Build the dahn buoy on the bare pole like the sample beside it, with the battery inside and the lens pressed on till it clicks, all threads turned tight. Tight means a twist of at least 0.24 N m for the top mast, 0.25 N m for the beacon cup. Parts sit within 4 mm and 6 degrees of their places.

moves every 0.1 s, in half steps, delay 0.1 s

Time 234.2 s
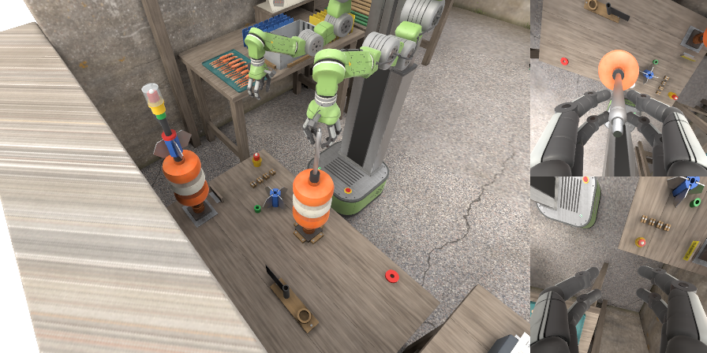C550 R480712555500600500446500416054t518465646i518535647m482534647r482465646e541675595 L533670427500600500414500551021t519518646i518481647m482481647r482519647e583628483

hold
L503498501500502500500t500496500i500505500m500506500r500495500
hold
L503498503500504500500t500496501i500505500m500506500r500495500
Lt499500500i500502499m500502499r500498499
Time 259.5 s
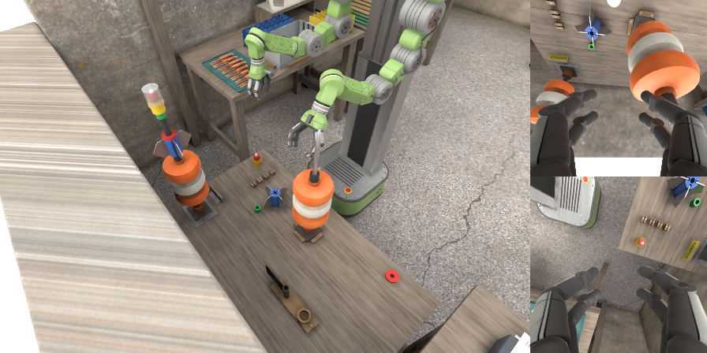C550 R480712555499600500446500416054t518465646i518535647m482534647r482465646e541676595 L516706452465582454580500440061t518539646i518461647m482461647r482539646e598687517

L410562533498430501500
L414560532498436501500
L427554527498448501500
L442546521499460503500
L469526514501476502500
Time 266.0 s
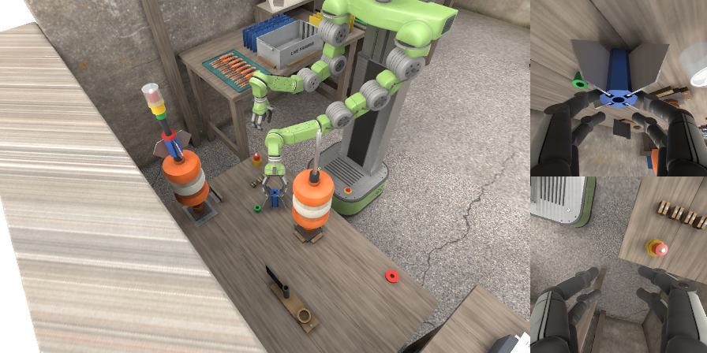C550 R480761555500600500446500416054t518465646i518535647m482534647r482465646e541725595 L494786460496581442600500493044t518529646i518470646m482480644r482521644e569722519

Lm500520491r500479491
Lt500474491i500536486m500513495r500487495
Li500536487m500508498r500492498
hold
L503496501
L502470499
L502438499
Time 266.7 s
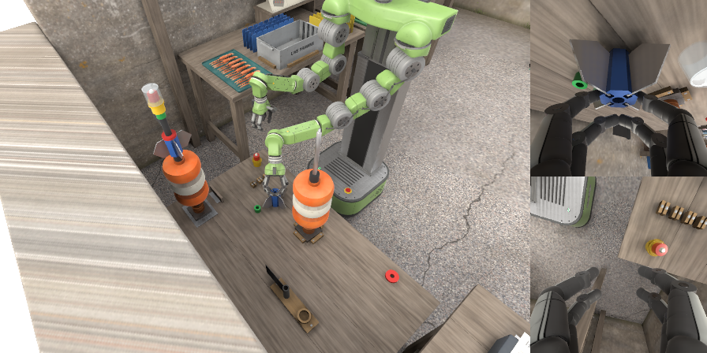C550 R480761555500600500446500416054t518465646i518535647m482534647r482465646e541725595 L494785460497581442600499493042t518528646i518470646m482495640r482506640e570722519

L503400497499500503500t500476492i500535487m500507496
L508380497t500477493i500534488m500506497r500494497
L509366495t500478493i500533489m500505498r500495498
L511366494
L512366491500500500500t500479493i500531489m500504498r500496498
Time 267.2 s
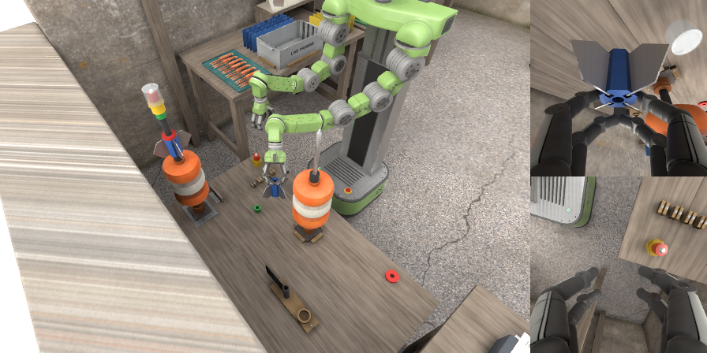C550 R480761555500600500446500416054t518465646i518535647m482534647r482465646e541725595 L495757459495581442600500493042t518528646i518470647m482495640r482507640e571717519

L514366491t500480494i500530490m500503499r500497499
L516366490i500529491m500502499r500498499
L516366490499502498500t500481494m500501499r500499499
L517366489i500528491
L517366489i500527492m500501500r500499500
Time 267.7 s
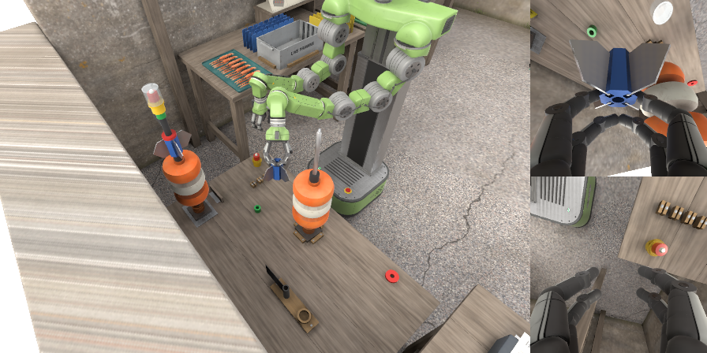C550 R480761555500600500446500416054t518465646i518535647m482534647r482465646e541725595 L498723456495581441600500491043t518528646i518470647m482494640r482507640e568702516

L519368489i500529490m500502499r500498499
L521368488t500480494i500530490m500503499r500497499
L523370487500502500500
Re497502499 L523370487e491412482
L527370486
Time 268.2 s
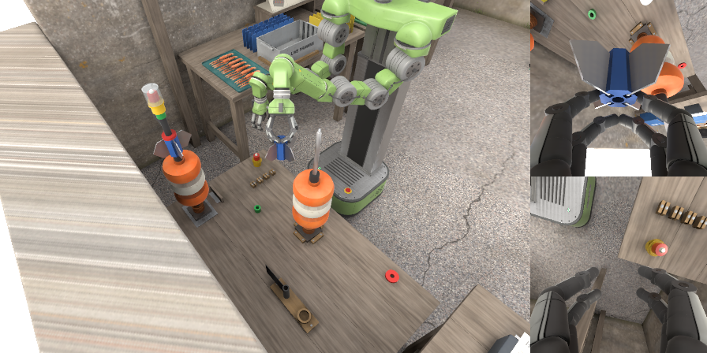C550 R480761555500600500446500416054t518465646i518535647m482534647r482465646e541725595 L503688453495581441600499490043t518528646i518470647m482494640r482507640e565679512

L529372485
L531374484i500529491m500502499r500498499
L535374481500502500500
L540376477
L543376473t500481494i499528491m500501499r500499499
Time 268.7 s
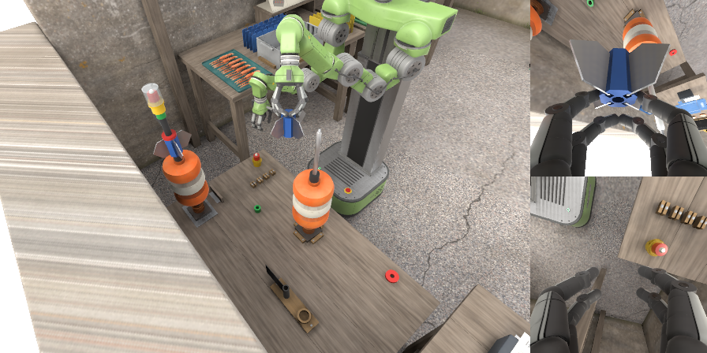C550 R480761555500600500446500416054t518465646i518535647m482534647r482465646e541725595 L511654448495581442599499490043t518528646i518470647m482494640r482507641e568651508

L551382464
L557392453499502503500
L562420430
L562448413t500480494i499531490m500503499r500496499
L550482411t500479493i499531489m500504498
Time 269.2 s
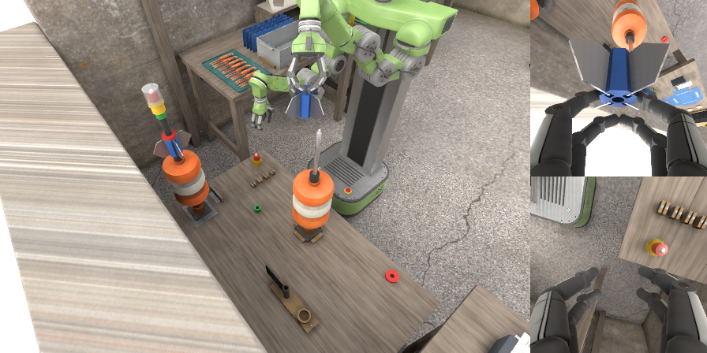C550 R480761555500600500446500416054t518465646i518535647m482534647r482465646e541725595 L524628433494581442599499489043t518528646i518470647m482494640r482508640e577628500

L538502424498502501500i499531489
L521508458i499530490m500503499
L507500491t500480494i499529490m500502499r500498499
Lt500481494i499528491m500501500r500499499
hold
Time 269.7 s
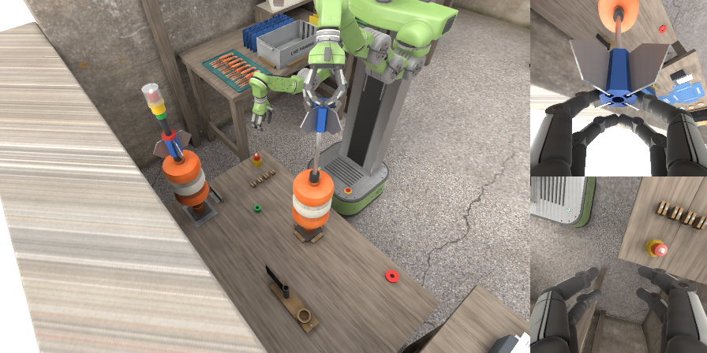C550 R480761554500600500446500416054t518465646i518535647m482534647r482465646e541725595 L531629419493581442599499488043t518528646i518470647m482494640r482507640e579629494

Li499527492m500501500r500499500
Li499528491
Li499528491m500502499r500498499
L503500503
hold
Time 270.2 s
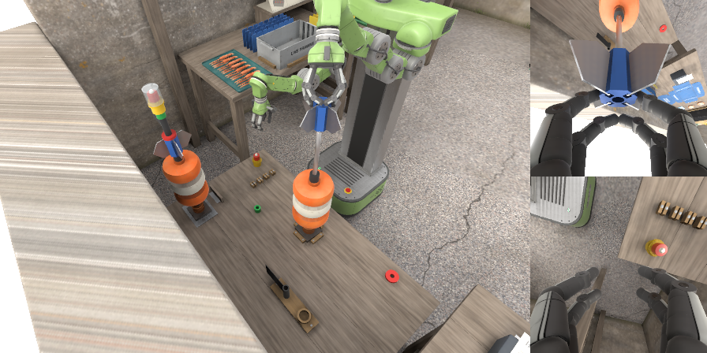C550 R480761555500600500446500416054t518465646i518535647m482534647r482465646e541725595 L530628420493581441599499488043t518528646i518470647m482493641r482508641e579629494

hold
L504498505
hold
L504502505
L505510507501500502500
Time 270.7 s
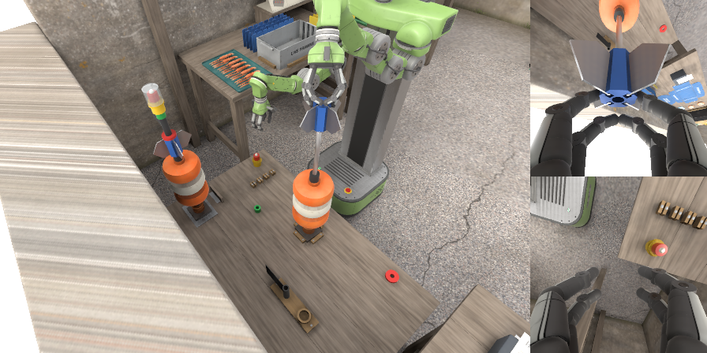C550 R480761555500600500446500416054t518465646i518535647m482534647r482465646e541725595 L530629420493581441599499488043t518528646i518470647m482494640r482507640e579630494

L507516506e495532493
L506522504e488536490
L503526503
L503530503
L504540505
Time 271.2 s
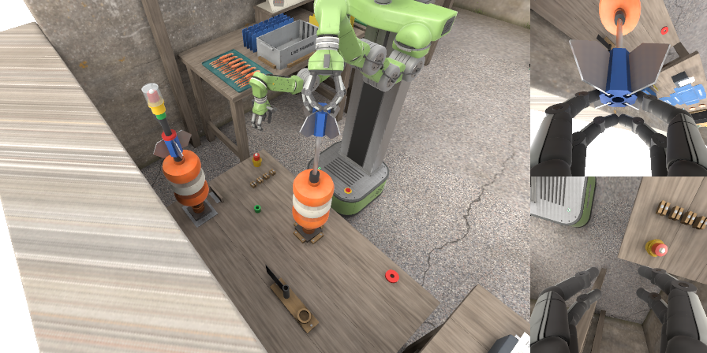C550 R480761555500600500446500416054t518465646i518535647m482534647r482465646e541725595 L531636420493581442599500488043t518528646i518470647m482494640r482507640e577640492

L504554505
L503572503
L503592501502500499500
L503604501
L503606503
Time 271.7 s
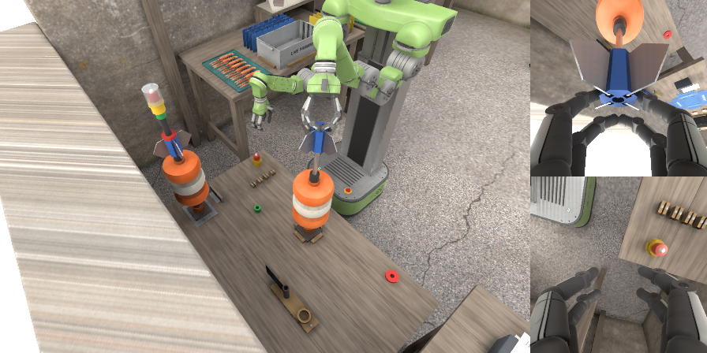C550 R480761555500600500446500416054t518465646i518535647m482534647r482465646e541725595 L531657420492581442599500487043t518528646i518470647m482494640r482507640e576663491

Re497498499 L503602503e510588509
L503598503
L503582503i499528491
L501558504i499528491
L503532503i499528492r500499500
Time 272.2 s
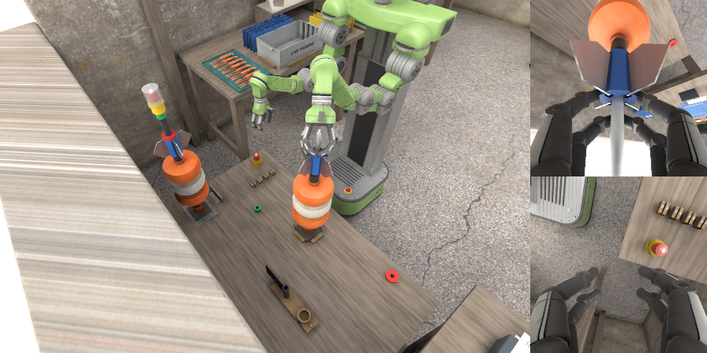C550 R480761555500600500446500416054t518465646i518535647m482534647r482465646e541725595 L531681420493581442599500488043t518528646i518470647m482494640r482507640e579683493

L503510503i499528492m500501500
Li499528491
Lt501482495i499528492
Lt501483495i499527492m500500499r500500499
L503500503t500491498i499514497m500500499r500500499
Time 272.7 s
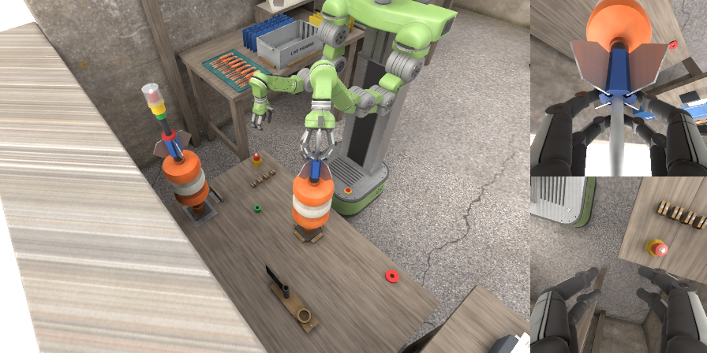C550 R480761555500600500446500416054t518465646i518535647m482534647r482465646e541725595 L531683420493581442599500488043t519528647i518469647m482493641r482508641e579685493

L503502503t499500500i500501500m500500501r500500501
L503502501t499501500i500499500m500499501r500501501
Lt500502500i500499500m500498501r500502501
Lt500502500i500499500m500498500r500502500
L501500502t500503500i500498500m500497500r500503500
L501498502t500508500i500492499m500483503r500516503
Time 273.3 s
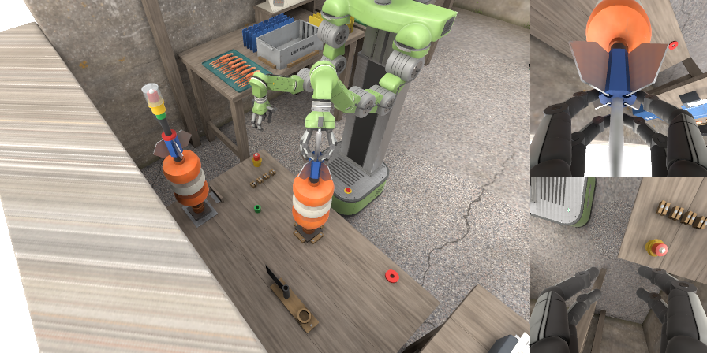C550 R480761555499600500446500416054t518465646i518535647m482534647r482465646e541725595 L531684420493581442599500488048t518531647i518467647m482492641r482510641e579685493

Lt500511499i500489499m500473504r500526504
L506486521t500508500i500493499m500475504r500524504
L509470552t500502500i500498500m500483502r500516502
L512456574i500502500m500492501r500508501e510476543
Re497500499 L517448581m500496501e521458552
